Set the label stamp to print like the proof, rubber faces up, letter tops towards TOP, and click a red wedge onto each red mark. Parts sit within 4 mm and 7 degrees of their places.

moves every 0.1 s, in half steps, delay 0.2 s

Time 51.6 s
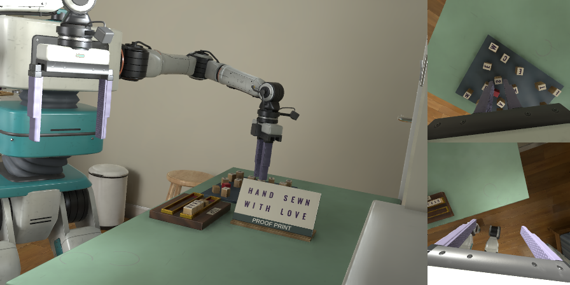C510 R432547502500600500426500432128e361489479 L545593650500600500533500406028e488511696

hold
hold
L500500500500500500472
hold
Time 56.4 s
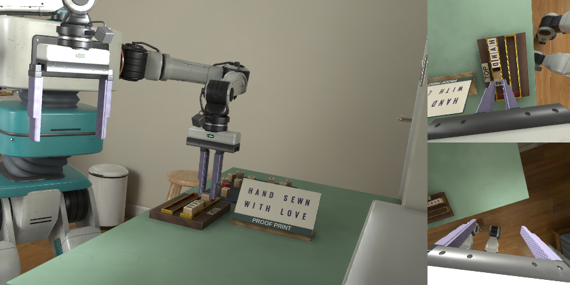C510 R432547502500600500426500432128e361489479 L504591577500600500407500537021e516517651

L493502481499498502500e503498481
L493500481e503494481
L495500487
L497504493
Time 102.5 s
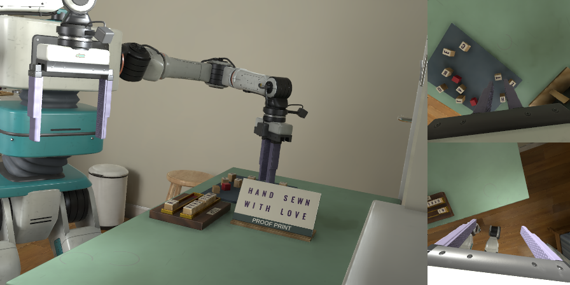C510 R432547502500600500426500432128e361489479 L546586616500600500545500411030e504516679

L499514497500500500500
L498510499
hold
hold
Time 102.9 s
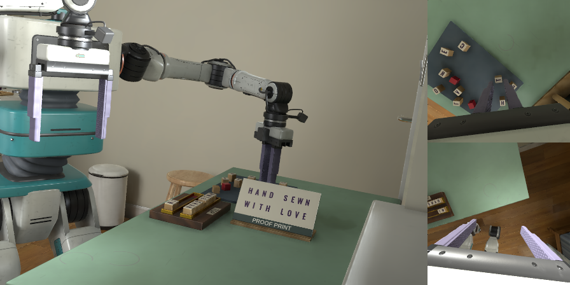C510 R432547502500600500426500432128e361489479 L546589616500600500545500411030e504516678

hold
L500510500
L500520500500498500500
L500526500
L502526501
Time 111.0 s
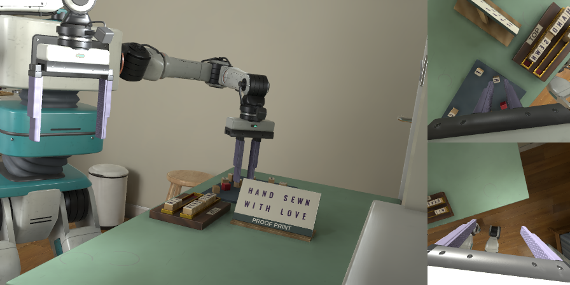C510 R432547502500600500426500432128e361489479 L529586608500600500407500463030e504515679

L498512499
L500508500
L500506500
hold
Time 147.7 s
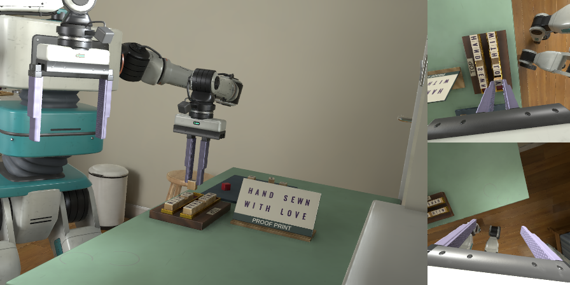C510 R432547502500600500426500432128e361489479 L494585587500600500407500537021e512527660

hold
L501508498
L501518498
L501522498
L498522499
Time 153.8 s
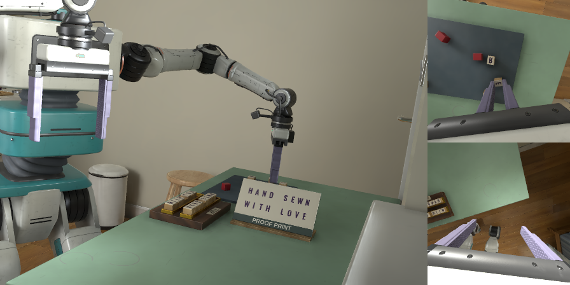C510 R432547502500600500426500432128e361489479 L557595660499600500508500600021e493505691

L496450495500498500500
L483448482500490500500
L466452460500480500500
L442468432500466500500e490496508
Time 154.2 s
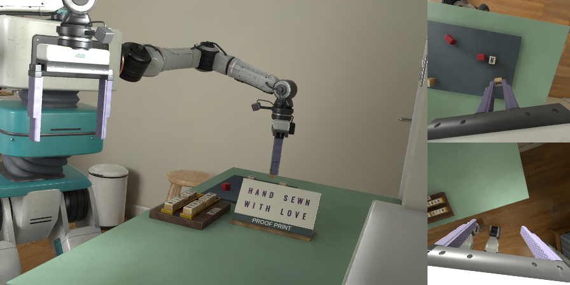C510 R432547502500600500426500432128e361489479 L556586659500600500506500600021e490502693

L422486411502454501500
L413496400499446502500
L409500395499444502500
L406502393499444502500
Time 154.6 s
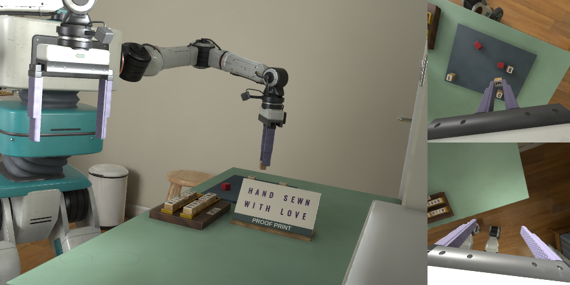C510 R432547502500600500426500432128e361489479 L545580646501600501482499598021e488501694

L406502393499444502500
L407502394498444503500
L407502394499444502500
L409502395499444502500
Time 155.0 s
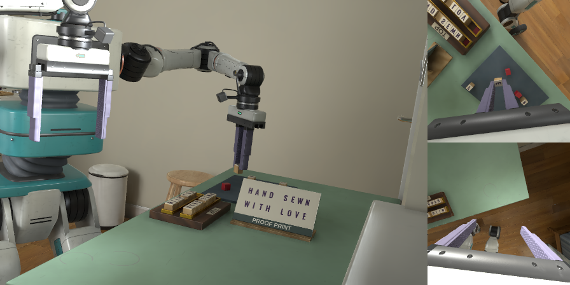C510 R432547502500600500426500432128e361489479 L521580620501600501439500579021e496508688

L414504399497446501500e558562414
L428508418497454501500
L446510440500466500500
L469512464499480502500
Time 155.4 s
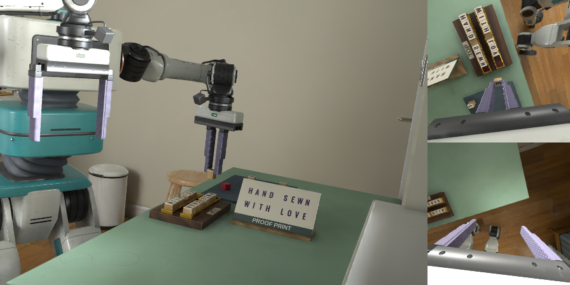C510 R432547502500600500427500432128e361489479 L502580597500600500413500549021e509521670

L488512485499492502500
L497514498
L500512500
L500508500
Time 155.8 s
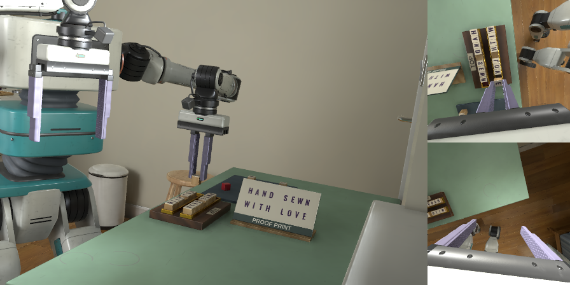C510 R432547502500600500427500432128e361489479 L496583591500600500407500538021e511525664

L500506500
hold
hold
hold
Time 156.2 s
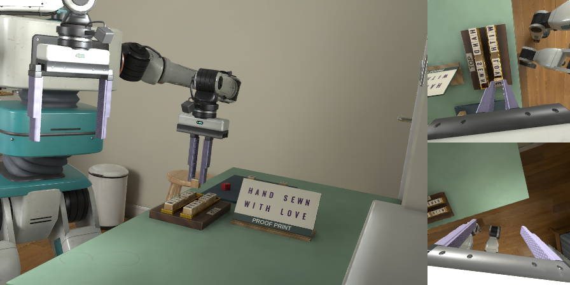C510 R432547502500600500427500432128e361489479 L496585591500600500407500538021e511525664

L500508500
L497518501
L498522499
L498522499
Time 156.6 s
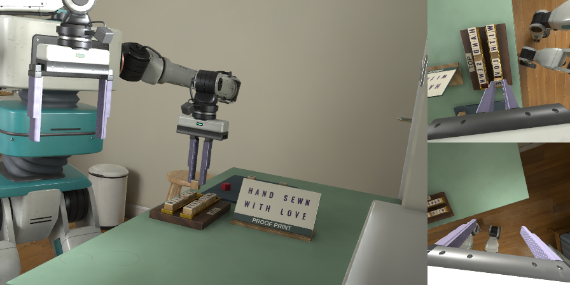C510 R432547502500600500426500432128e361489479 L496587591500600500407500538021e510526664

L498520499
L498518496
L498514496
L499510497500498500500
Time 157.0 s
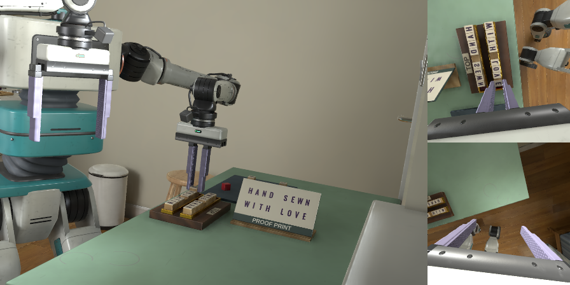C510 R432547502500600500426500432128e361489479 L496591590500600500407500538021e510527664

hold
L500502500500500500500
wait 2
L500500500500500500510
L500500500500500500507
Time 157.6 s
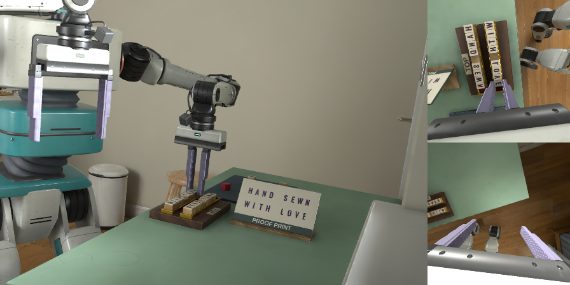C510 R432547502500600500426500432128e361489479 L496592590500600500407500537021e510528664

hold
hold
L500492500
L500478500
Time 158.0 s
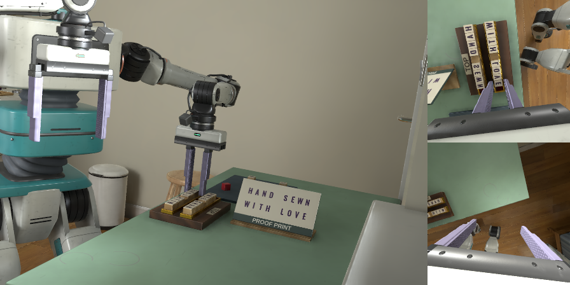C510 R432547502500600500426500432128e361489479 L495592590500600500407500537028e510528664

L502466504500498500500
L506458509500494500500
L515466527500480500500
L530482552500458500500
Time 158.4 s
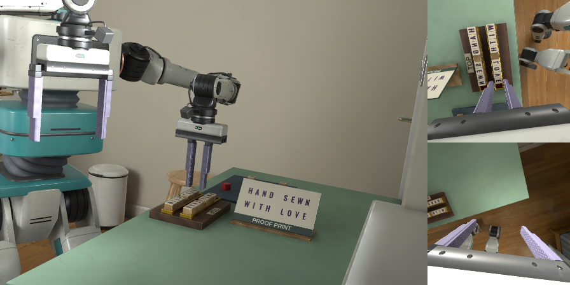C510 R432547502500600500426500432128e361489479 L496585591500600500406500535028e510526665

L546496575502440501500
L557500591502428501500
L561500599500422500500
L562500602500422500500
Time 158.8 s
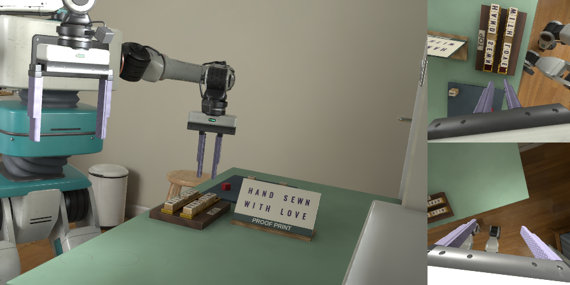C510 R432547502500600500426500432128e361489479 L506583606499600500400500493028e502514681

L562500602500422500500e433434556
L562500602501420498500e438450545
L562500602501420498500
L561502599500422500500
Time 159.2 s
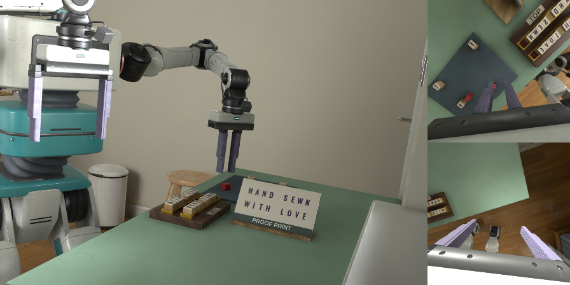C510 R432547502500600500426500432128e361489479 L519583629500600500422499437028e487499695

L553508589502432501500
L542512570503446499500
L528514545501464498500
L513516523501484498500
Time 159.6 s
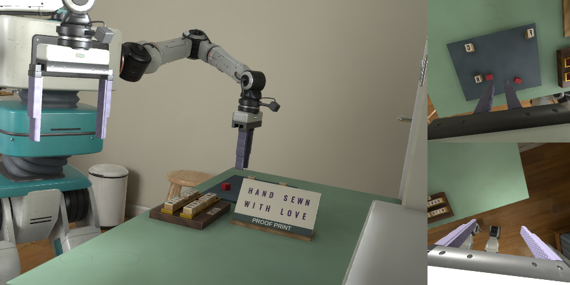C510 R432547502500600500426500432128e361489479 L530584646499600499461499408028e481494698

L504518508
L502516501501500498500
L501512498
L498508499
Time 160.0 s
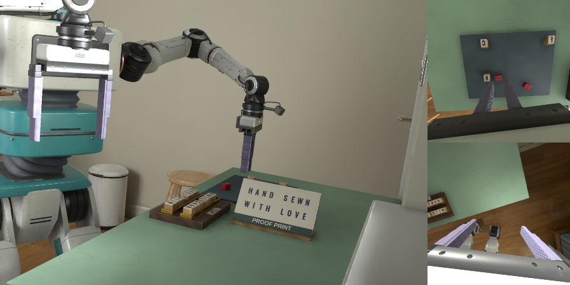C510 R432547502500600500426500432128e361489479 L533588651500600500472500404028e481494698

L498506499
hold
hold
hold
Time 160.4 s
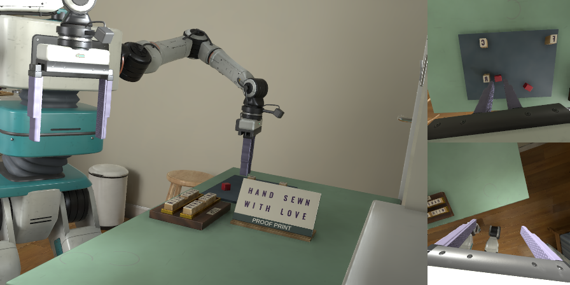C510 R432547502500600500426500432128e361489479 L533590651500600500472500404028e481494698

L500508500500496500500
L500520500499494502500
L500526500
L500524500
L500516500
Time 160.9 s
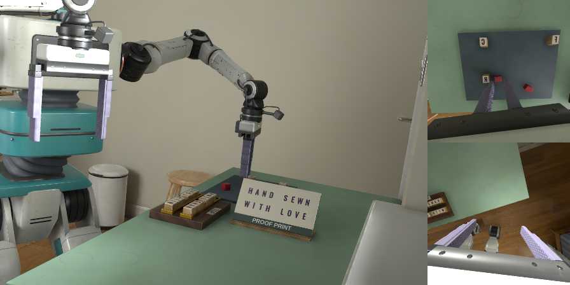C510 R432547502500600500427500432128e361489479 L533592651500600500474500403028e483495697

hold
L500500500
L500498500501500498472
L500500500
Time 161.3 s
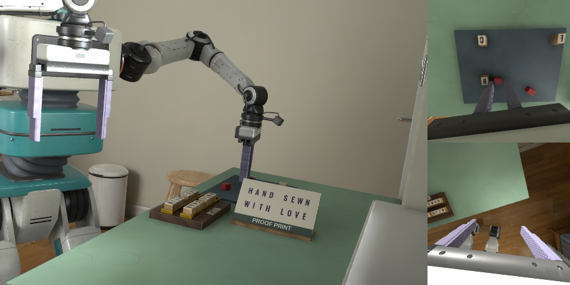C510 R432547502500600500427500432128e361489479 L533595651499600500474499403028e483495697

hold
hold
L500502500
hold
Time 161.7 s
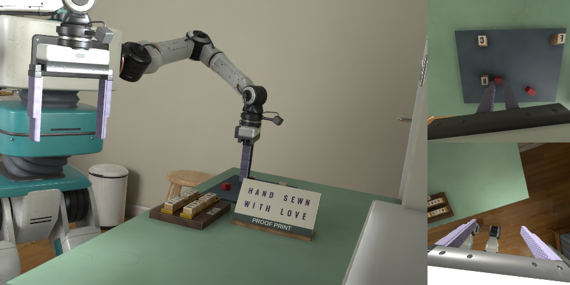C510 R432547502500600500426500432128e361489479 L533595651500600500474500403021e483495697

hold
L500490500
L500476500e491500506
L498458499e483498510
L496448495500504500500
L488446482500516500500
L477452463499532502500
